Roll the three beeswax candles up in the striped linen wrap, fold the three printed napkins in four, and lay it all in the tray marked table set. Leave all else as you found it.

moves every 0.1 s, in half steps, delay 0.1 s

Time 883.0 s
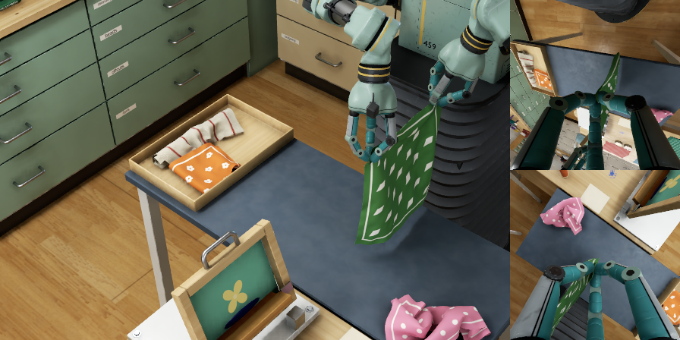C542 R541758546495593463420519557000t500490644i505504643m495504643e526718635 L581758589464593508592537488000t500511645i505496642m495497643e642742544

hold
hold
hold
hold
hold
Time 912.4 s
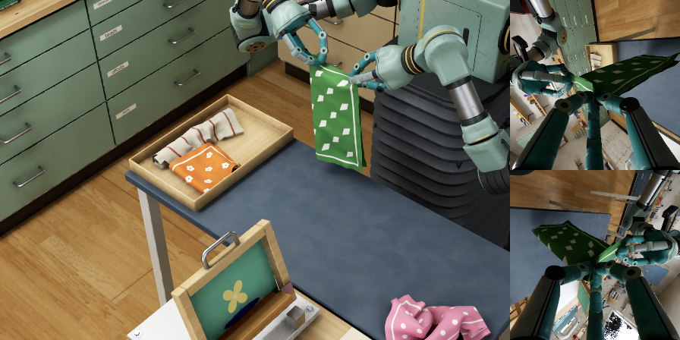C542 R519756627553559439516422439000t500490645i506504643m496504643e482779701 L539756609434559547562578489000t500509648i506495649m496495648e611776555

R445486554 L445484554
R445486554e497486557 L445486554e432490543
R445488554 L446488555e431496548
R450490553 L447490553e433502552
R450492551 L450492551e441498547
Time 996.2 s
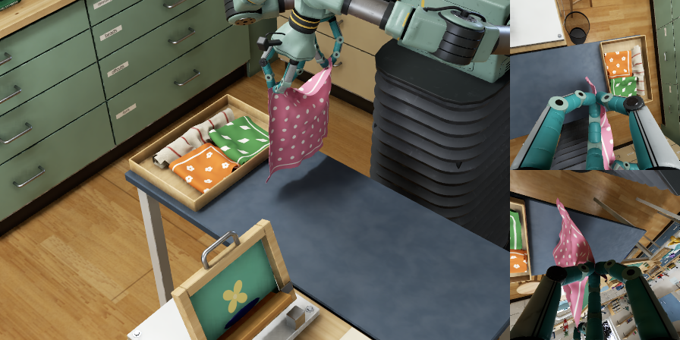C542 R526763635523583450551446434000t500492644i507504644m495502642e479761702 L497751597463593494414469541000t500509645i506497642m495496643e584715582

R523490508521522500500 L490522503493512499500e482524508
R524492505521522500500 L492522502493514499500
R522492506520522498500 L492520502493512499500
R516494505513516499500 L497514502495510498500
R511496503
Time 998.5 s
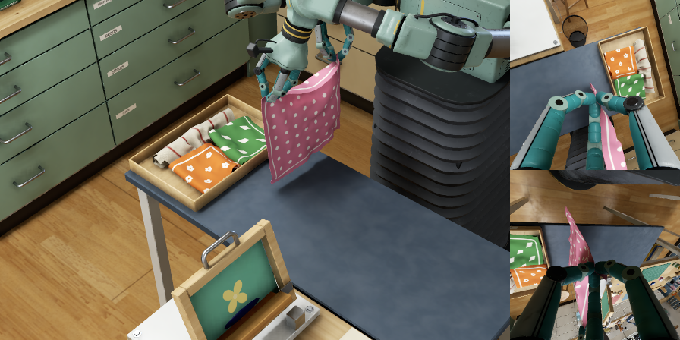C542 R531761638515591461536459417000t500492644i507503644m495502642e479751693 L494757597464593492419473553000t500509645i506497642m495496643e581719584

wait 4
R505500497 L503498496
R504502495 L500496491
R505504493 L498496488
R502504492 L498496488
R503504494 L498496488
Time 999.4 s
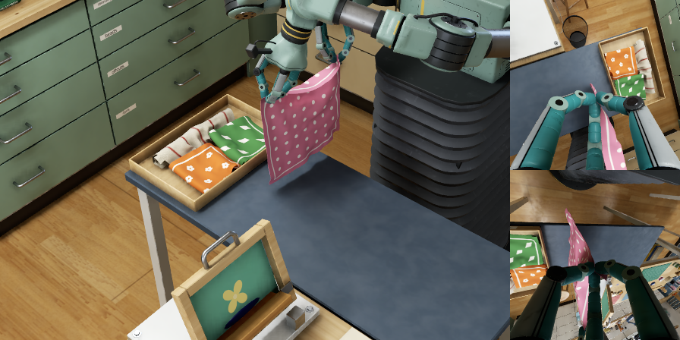C542 R531762637515591461537459417000t500492644i507503644m495502642e480751693 L493757596464593492419473553000t500509645i506497642m495496643e581719584

R503502494 L498496488
R503502494 L498496488
R503502494 L499496487
R504502495
hold
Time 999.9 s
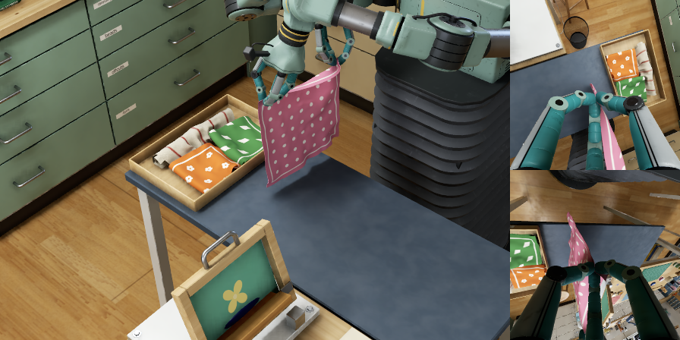C542 R531763636515591461536459417000t500492644i507503644m495502642e480752692 L492757594464593492419473553000t500509645i506497642m495496643e581719585

L503496498
hold
hold
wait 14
R506506494500498500500 L509502495
R512512489499496498500 L514508488500502500500
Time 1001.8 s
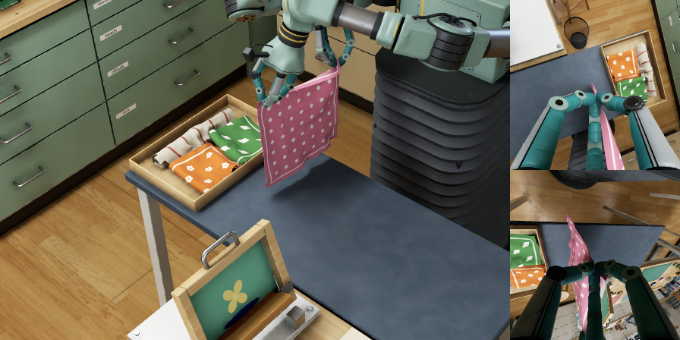C542 R531763635515591461536459417000t500492644i507503644m495502642e480752691 L492757593464593492419473553000t500509645i506497642m495496643e581719585

R517520481 L520514482
R521522479497496499500 L524518477499502498500
R524524477497496499500 L527518475499502498500
R526524476496496497500 L529520474499504498500
R529524474496496497500 L534522471499504498500
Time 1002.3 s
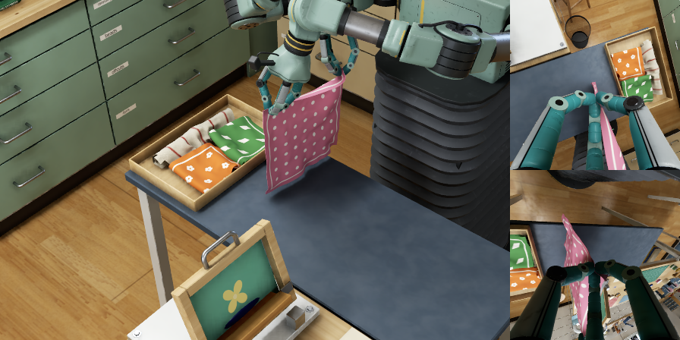C542 R534768631517590461538457418000t500492644i507503644m495502642e480756688 L495760589464593492420474554000t500509645i506497642m495496643e583721580

R533526472494494497500 L540524469500504496500
R537526468492494498500 L543526462500504496500
R542528465492494498500 L546528460500504496500
R544528464492494498500 L549530456500504496500
R544528464492494498500 L551532456500504496500
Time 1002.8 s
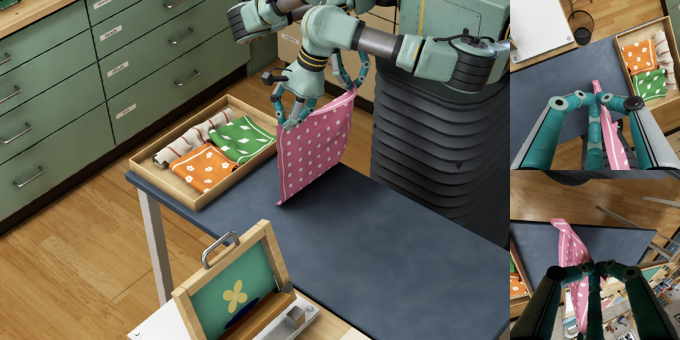C542 R541774625520588458541453422000t500492644i507503644m495502642e482762682 L503766582466594493421476556000t500509645i506497642m495496643e590724572

R543530462492494498500 L551532456500504496500
R542530465492494498500 L548532459500504496500
R544532464494494497500 L548532459500504496500
R542532465495494498500 L546534460500504496500
R541534463495494498500 L546536460500504496500
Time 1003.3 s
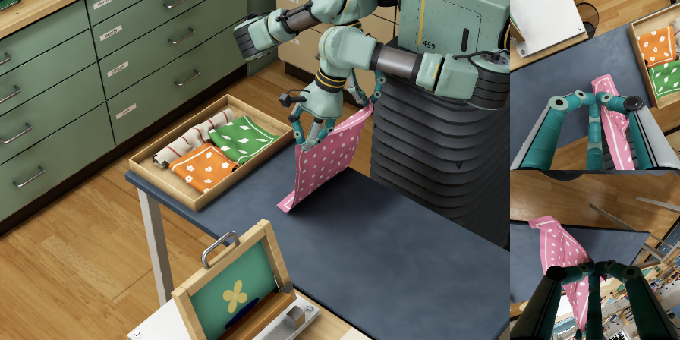C542 R549780618524586454543448426000t500492644i507503644m495502642e486769674 L512773574469595493422478558000t500509645i506497642m495496643e598727564

R541534463493494499500 L545536461500504496500
R542532465493494499500 L545534461500504496500
R542532465493494499500 L543534462500502496500
R540532466 L543532462500502496500
R540532466496494500500 L542532465500502496500
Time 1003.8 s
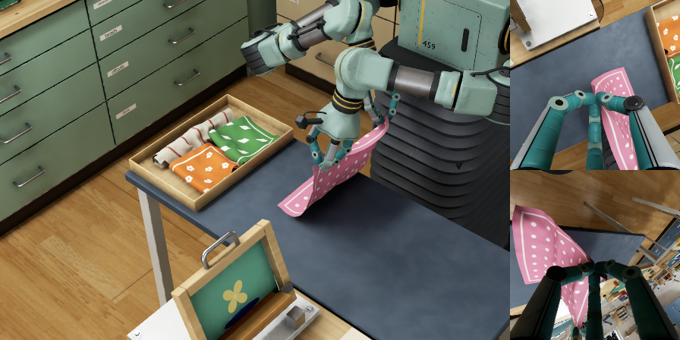C542 R557787610526584452546445430000t500492644i507503644m495502642e491775667 L521780565472596494422481560000t500509645i506497642m495496643e606731557

R539530467496494500500 L540530466500502496500
R537528468496494500500 L538528470500502496500e526528481
R534528471495496498500 L535526469500502496500e522528483
R533524472495496498500 L533524472e523522485
R531522473495496498500 L531522473501500497500e518516487
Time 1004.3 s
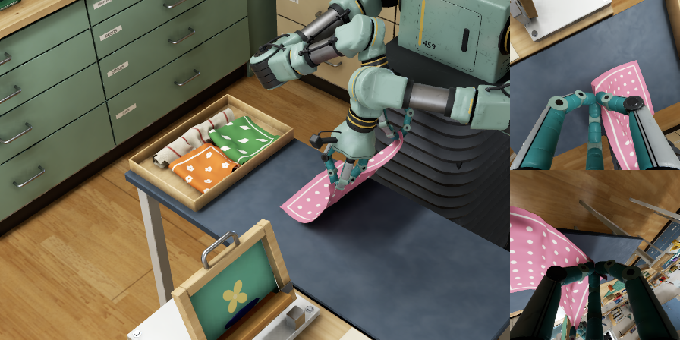C542 R564794603528582451548443433000t500492644i507503644m495502642e496781662 L529787559474597494423483561000t500509645i506497642m495496643e613736553

R530522476495496498500 L528522477501500497500
R528520477495496498500 L527520478501500497500
R527520478495496498500 L525518479500500496500
R525518479495494498500 L524514482
R521516481 L521512484501500497500
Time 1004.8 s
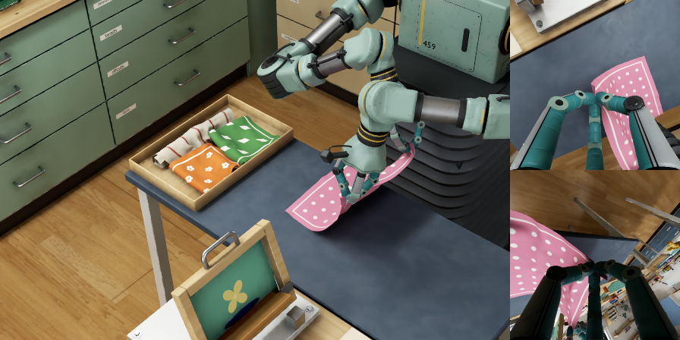C542 R570798598531580449549440436000t500492644i507503644m495502642e500786658 L534791553476597495422485561000t500509645i506497642m495496643e618738550

R516510488 L515508489501500497500
R510504494497498499500
hold
hold
hold
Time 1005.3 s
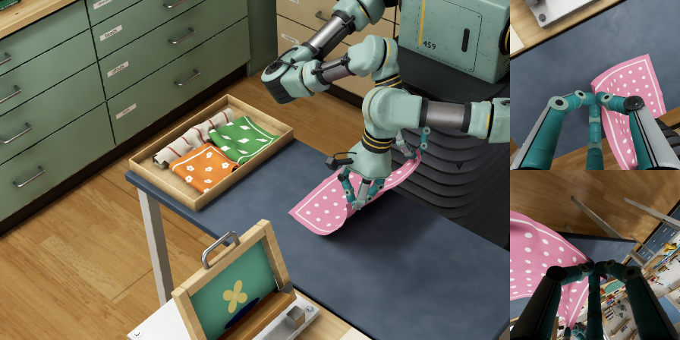C542 R573800596532579448550439439000t500492644i507503644m495502642e503789657 L536793551478597495422485561000t500509645i506497642m495496643e620739549

hold
hold
R500498504
R498498505 L500496504
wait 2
R499496503
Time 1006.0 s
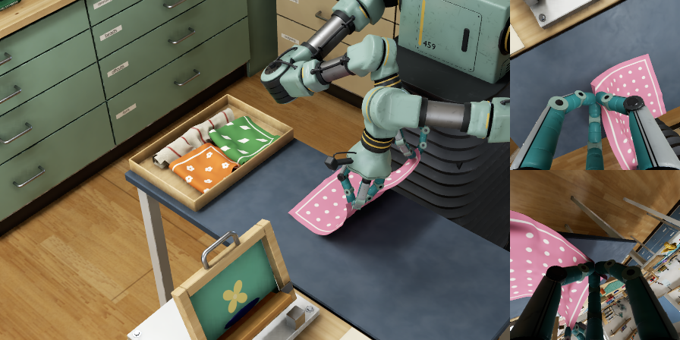C542 R572800596532579448550439439000t500492644i507503644m495502642e502789658 L536793552478597495422485561000t500509645i506497642m495496643e620739549

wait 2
R495502507499502498500 L491502512500496500500
R487508514500504496500 L480506522498492501500
R482514521499506494500 L472512532497490499500
R480514525498506492500 L467514535497488499500
R478516526496506493500 L468516536497488499500
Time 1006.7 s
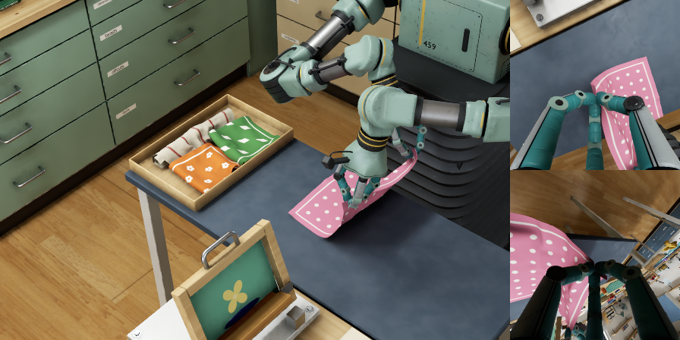C542 R571801598533578447548438438000t500492644i507503644m495502642e501791661 L534794554478597494420486559000t500509645i506497642m495496643e617740550

R478516526498506492500 L468516536497488499500
R474518528498508492500 L467518539497486499500
R475518530497508490500 L465520540497484499500
R473518534497510490500 L464524543497484499500
R471520535497508490500 L463526544497484499500
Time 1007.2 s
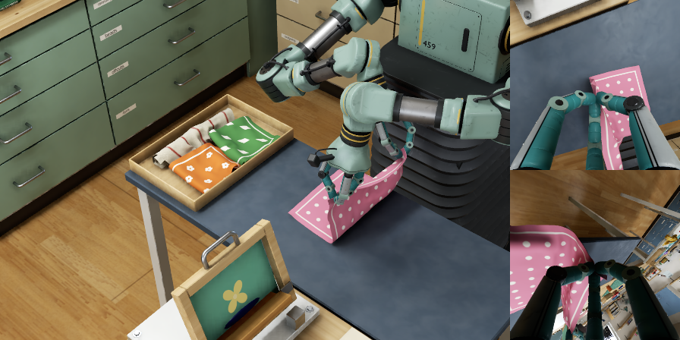C542 R566805602535575444541434437000t500492644i507503644m495502642e499798671 L527798561480597490415487551000t500509645i506497642m495496643e608741554

R471520535498508488500 L463528544497484499500
R473522534498508488500 L464530543497482499500
R475522533498510488500 L468530541497482499500
R476522532497510490500 L471532539496482500500
R476524532497510490500 L474532535496484500500
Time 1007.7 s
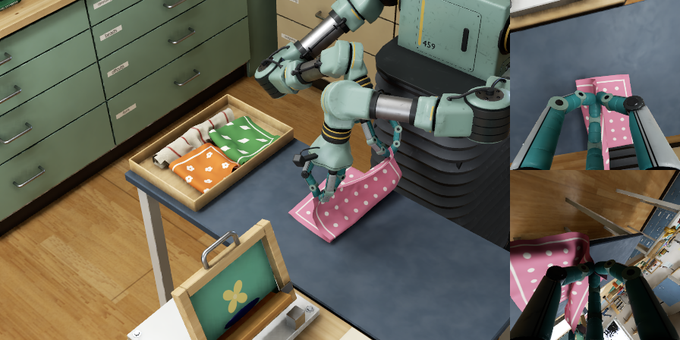C542 R560809609537571441532430436000t500492644i507503644m495502642e498806686 L519804569482597486409489541000t500509645i506497642m495496643e598744559

R478522531496508489500e520542576 L476534534496484500500
R478524531496508489500e532550574 L477534533496484500500
R479524528498508488500 L480534530496482500500
R481522527497508490500 L482532529497484499500
R481520524498508492500 L482528526497486499500
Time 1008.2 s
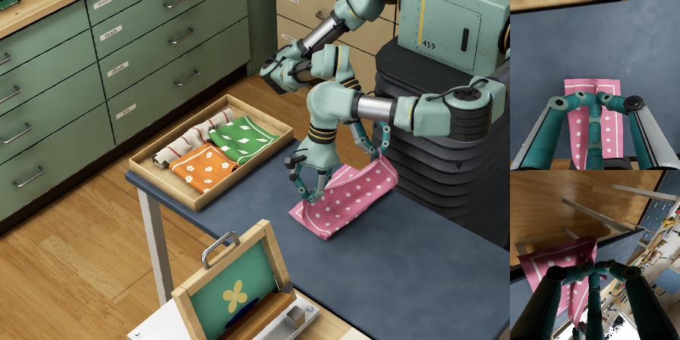C542 R555814615539567437522427436000t500492644i507503644m495502642e502814701 L514812575484597482405490530000t500509645i505497642m495496643e590748565

R481520524499508494500 L483526523497488499500
R483520523499506494500 L485526522497488499500
R485518522498506492500 L487524519496488500500
R487518519498506492500 L489522518497488499500
R488516516499506494500 L492520514498488501500
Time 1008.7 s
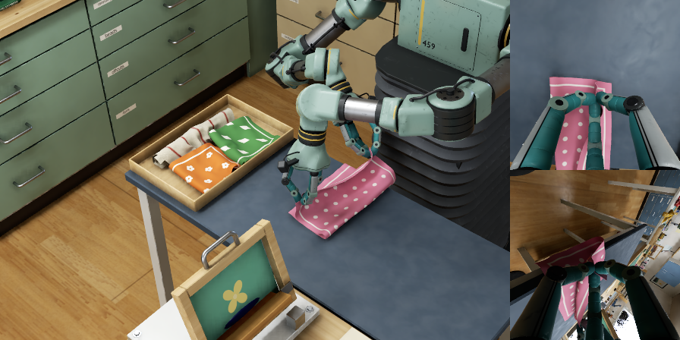C542 R551819619539564434515425436000t500492644i507503644m495502642e505818713 L510818580487597478403492522000t500509645i505497642m495496643e584752571

R489514513499504494500 L493518513498490501500
R492512511498504497500 L494516510498490501500
R494512510498504497500 L494514510500492500500
R494510510498504497500 L498512508500492500500
R495510507 L499510507500492500500
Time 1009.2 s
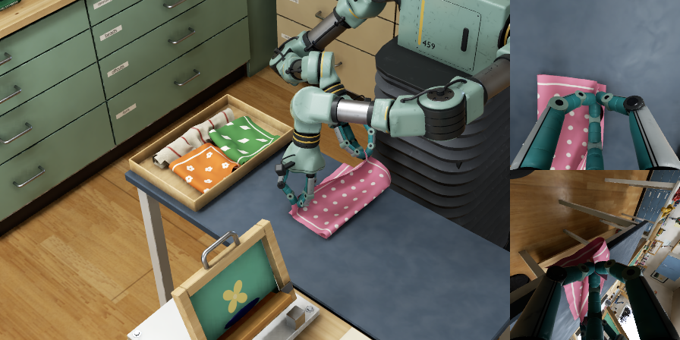C542 R548822622540561432510423436000t500492644i507503644m495502642e508819721 L508822582489596476401492514000t500509645i505497642m495496643e581755574

R498506505 L500506504
L501502502500496500500
hold
hold
hold
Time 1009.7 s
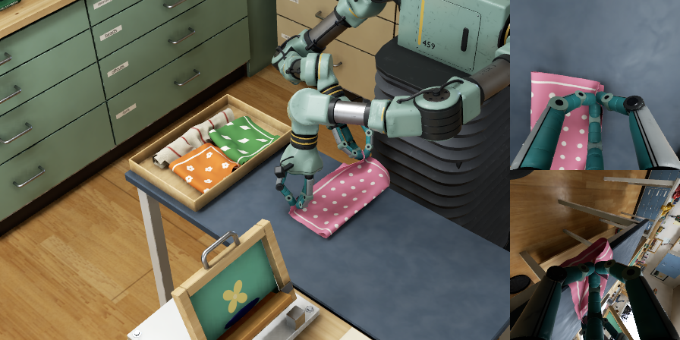C542 R547824623540561431508423437000t500492644i507503644m495502641e509820724 L507824583490597476401492511000t500509645i505497642m495496643e579756576

hold
hold
R503498498 L504498500
L506498499
hold
hold
R504496500
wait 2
Rt500509495i487493492m510496495 Lt500490494i490506493m511507493
Rt500501498i496499497m501501499 Lt500498498i498501499m502502498
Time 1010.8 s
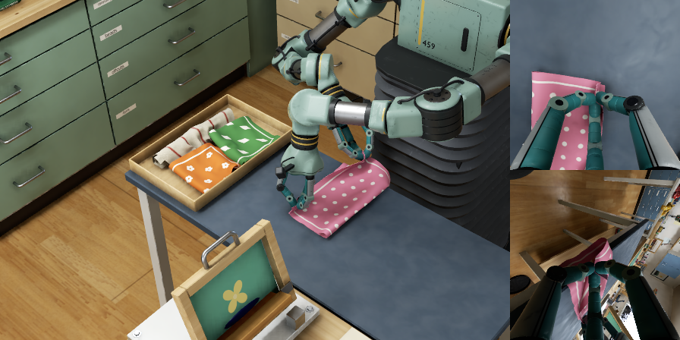C542 R548824623540561431508423437000t500492644i507503644m495502642e509820723 L507824583490597476401492511000t500509645i505497642m495496643e580756575

Rt500491502i506505502m491506504 Lt500508501i509495503m491496503
Rt500488502i510507503m487509505 Lt500511502i512493504m488493504
Rt500488503i511507503m486509505 Lt500511502i513493504m487492504
Rt500494501i507504501m492505502 Lt500506501i507496502m493496502
Ri503501500m497502500 Lt500502500
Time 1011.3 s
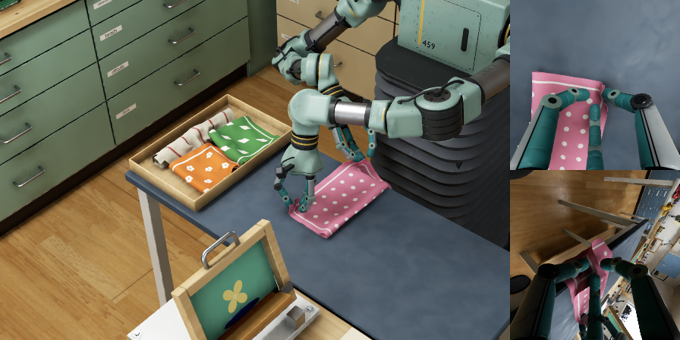C542 R548824623540561431508423437024t500480647i517510647m483510646e509820723 L507824583490597476401492511024t500520647i517490646m483490646e580756575

hold
Rm501500500
L503496501
R501498502
L501496502
hold
R501498502
R501498502
R501498502 L503496501
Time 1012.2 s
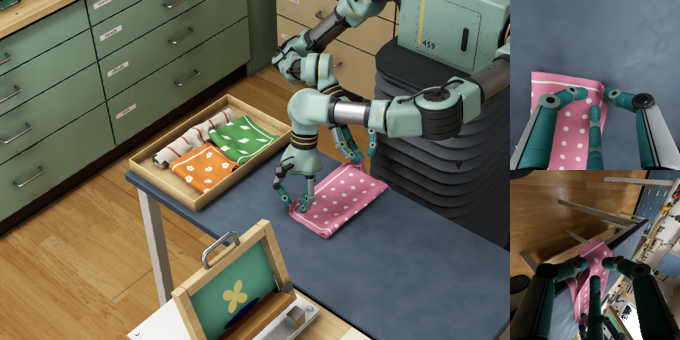C542 R547824623540561431508423437026t500479647i518510646m482511646e509820724 L507824583490597476401492511026t500521646i518489646m482490647e579756576

R499498503t500499500i501501500m499500500 L501496502t500501500i501500500m499499500
R497496506499498498500 L497494504
R492496511 L495492507
R485494515499496498500 L491490509
R481494520500496500500 L489488513
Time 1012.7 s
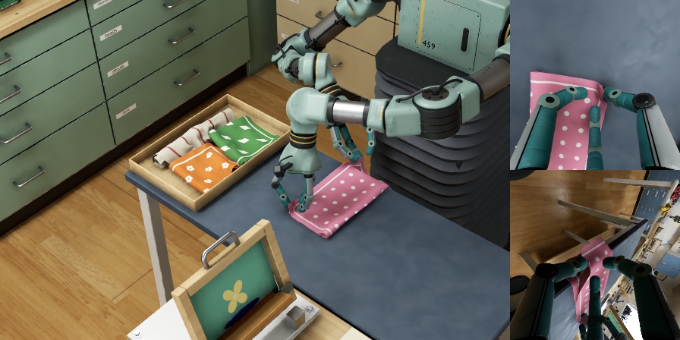C542 R546823624541560431508423437028t500478647i519511646m482511646e509820725 L506823584490597476401492511028t500522646i519489646m481489647e579756576

R477492524502494499500 L485488515
R474492528 L484486516
R472492532500496500500 L482486517
R476492527500496500500 L484486516
hold
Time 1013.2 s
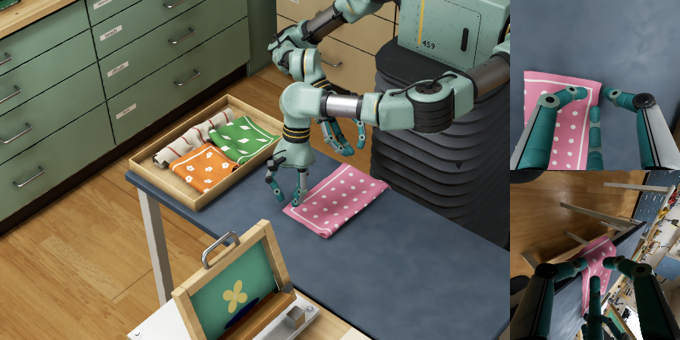C542 R541822629543560433509423437028t500478647i519511646m481511646e507815732 L503821587490597476401492511028t500522646i519489646m481489647e576754580

hold
hold
hold
hold
hold
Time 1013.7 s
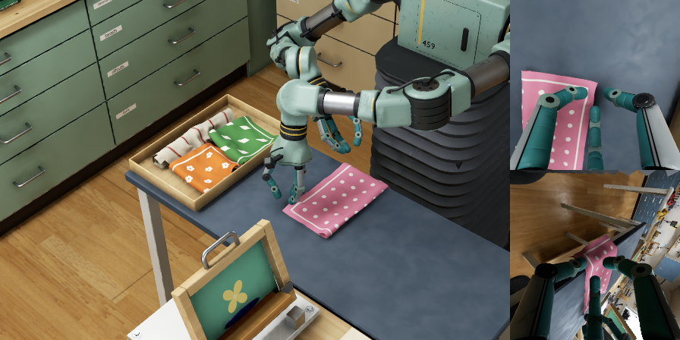C542 R539822631544560434510423437028t500478647i519511646m481511646e506814734 L502820588490597476401492511028t500522646i519489646m481489647e575754582

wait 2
R503498501t500499500m499501500 L503494501t500501500i501499500m499500500
R500498504497498502500t500496500i503502500m497502500 L506484499503492505500t500504500i503498500m497498500
R498498508496498505500 L509470500505482509500e509498483
R494498510492498507500e500490521 L514460497507476512500
R494498510492496507500 L517456497508474514500
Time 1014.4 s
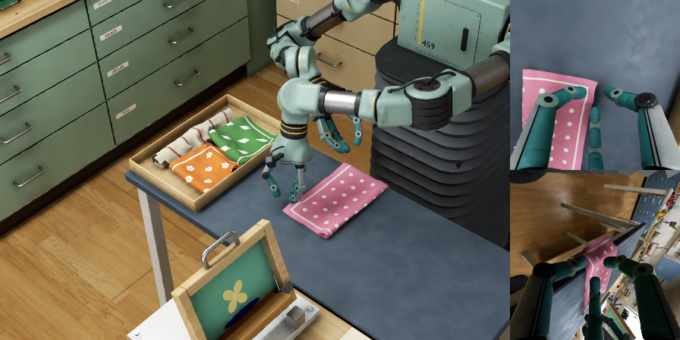C542 R539822631544560433511422438033t500475647i521512646m479512646e506813735 L502819588489597477401490507033t500525646i521488646m479488647e576753581

R494498510492496507500 L519456496509472516500
R494500510492496507500m499500500 L521458497509472516500
R494500510492496507500 L523460496509472516500
R494500510492496507500 L526462497509472516500
R496500509492496507500 L528466496508472514500
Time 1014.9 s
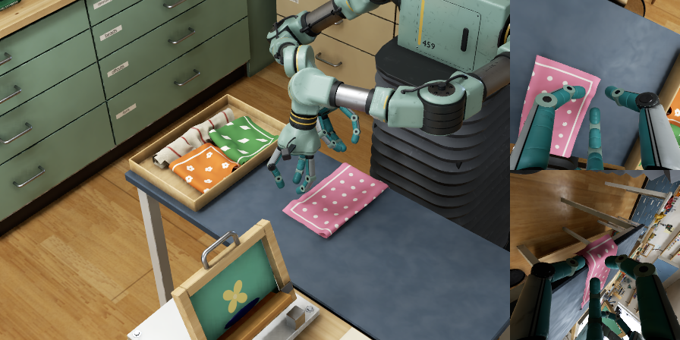C542 R537822633543558431516420442035t500474647i522513646m478512646e506812740 L505811587483596479403480488035t500526646i522488647m478487647e581751574

R498498508493498508500 L529470495508472514500
R498500508493498508500 L530476497508472514500
R499500507492496507500t500497500i503502500m497502500 L532480496511472515500t500503500i503498500m497498500
R498500505492496507500 L534486495515470515500
R498500505492496507500t500497500 L538488495519468514500i503498500m497499500
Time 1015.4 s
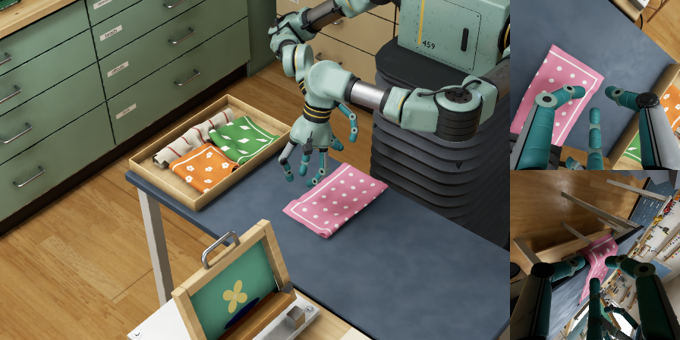C542 R536823635542556429521418447036t500474647i523513646m477513646e507810744 L510805586477595481410472468036t500526646i522487647m478487647e587751568

R498500505492498507500 L543490494523466512500
R498500505492498507500 L546492492526464513500
R501500506492498507500 L552492491526464513500
R501500506492498507500 L557492491526464513500
R501500506494498506500 L561492491526464513500e565546461
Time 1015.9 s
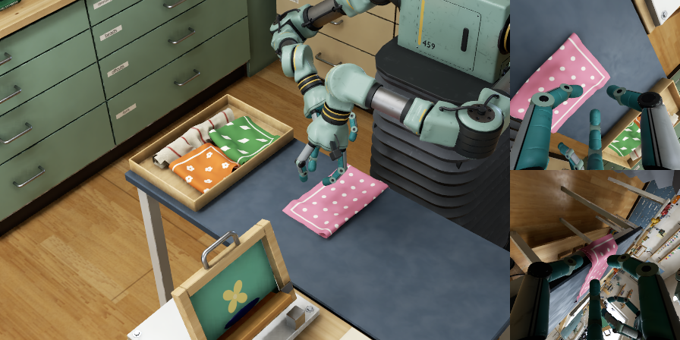C542 R535823636541554427526416452042t500471647i525515646m475514647e509810747 L518804586471595489423470443042t500529646i525485647m475486647e597756560

R500500504494498506500 L564494492526466513500e567550465
R500500504494498506500 L565494493526466513500
R500502504495498507500 L567494492526466513500
R500502504493498508500 L568494494527464512500
R500502504492498507500 L568496494527464512500
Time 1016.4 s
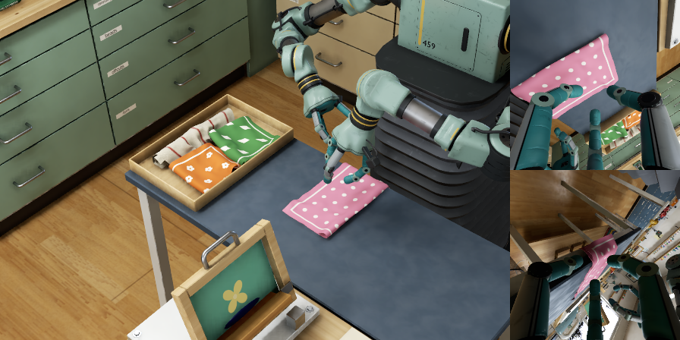C542 R535824637540553425530415456042t500471647i525515646m475514647e510809749 L530803584463593498442476422042t500529646i525485647m475486647e611765553

R501500502492498507500 L567496497527464512500
R501502502494498506500 L564498499526464513500
R501502502494498506500 L560498501526466513500
R501502502494498506500t500499500i501500500m499501500 L558498502526466513500t500501500i501500500m499499500
R503500501492498507500 L557500503529468511500
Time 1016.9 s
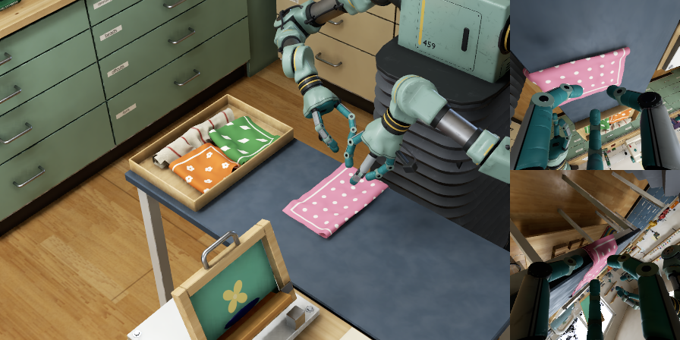C542 R535825637539551423534415461042t500471647i525515646m475514647e511809751 L542802584455589504466487407042t500529646i525485647m475486647e626774549

R503500501492498507500 L556502505532470507500
R503500501492500507500 L555506508533474506500
R503502501495500507500 L556508510535476505500
R503502501495500507500 L557512512535476505500
R503502501495500507500 L559516511535476505500
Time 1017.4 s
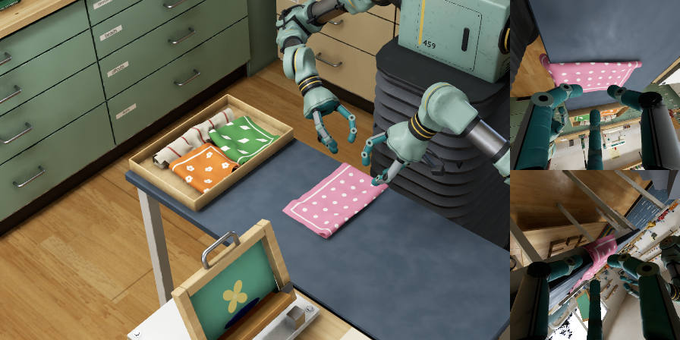C542 R535825637538549421538414465044t500470647i526515646m474515647e513809753 L553803586447584513486507401044t500530646i526485647m474485647e640785549

R503502501494500506500 L558520513534476504500
R501500502494500506500 L558524513534476504500
R501500502494500506500 L556526514535476505500
R501502502493500508500 L554528515535476505500
R503502501493500508500 L550528516535474505500
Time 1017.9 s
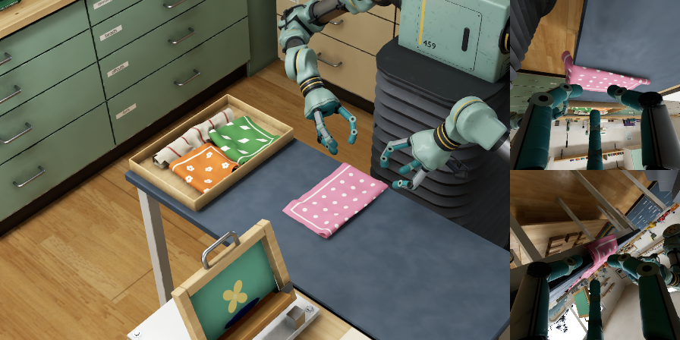C542 R535826637536547419542415469044t500470647i526515646m474515647e514810754 L564807588441577523502530405044t500530646i526485647m474485647e656796554

R503502501494498506500 L548528517535474505500
R503502501494498506500 L543530515535474505500
R501504502494500506500 L538530515535476505500
R501504502494500506500 L531530515535476505500
R501502502493500508500 L527530515533476506500
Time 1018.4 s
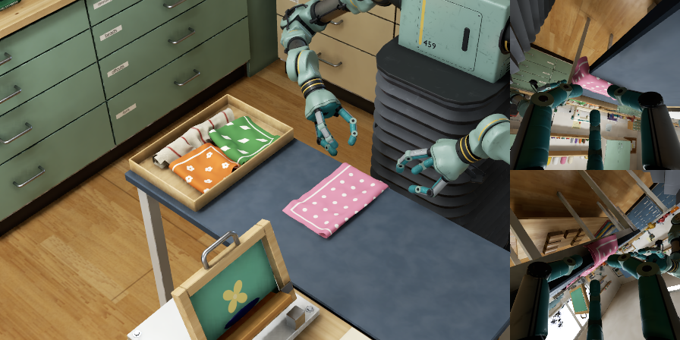C542 R535827637534545418546415473044t500470647i526515646m474515647e516810755 L573813592433568530517553417044t500530646i526485647m474485647e673806564

R503502501493500508500 L520528516525478509500
R503502501493500508500 L517528518519480513500
R504504500492500507500 L513528518513482515500
R506504499492500507500 L509530520512482516500
R507504496491500508500 L506530522512482516500
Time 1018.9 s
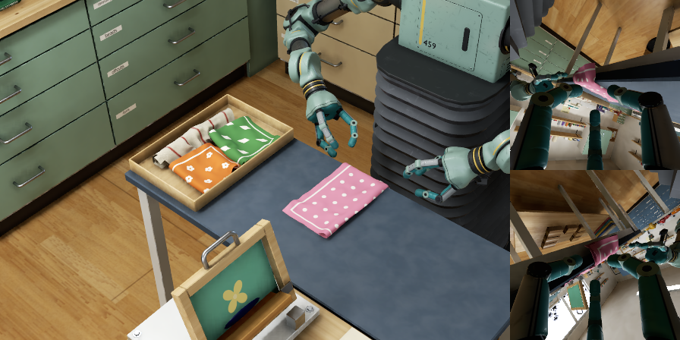C542 R535828637532543415550417477044t500470647i526515646m474515647e518811757 L576819595424558531523568430044t500530646i526485647m474485647e685814576

R507504496491500509500 L500530525511482519500
R506506494491502509500 L498530524511482519500
R506506494493502508500 L494532526510482517500
R508506493493500508500 L489532525510482517500
R508504493492500507500 L487532526509484516500
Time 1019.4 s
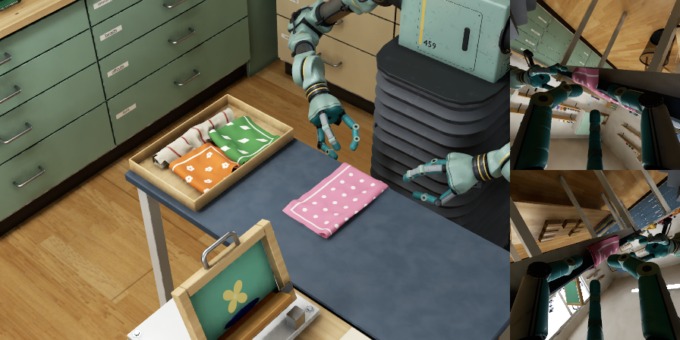C542 R536829636529540413555418481044t500470647i526515646m474515647e521814757 L576825599414545525522576439044t500530646i526485647m474485647e691823593

R507502496494500506500 L489524518507488512500
hold
hold
hold
hold
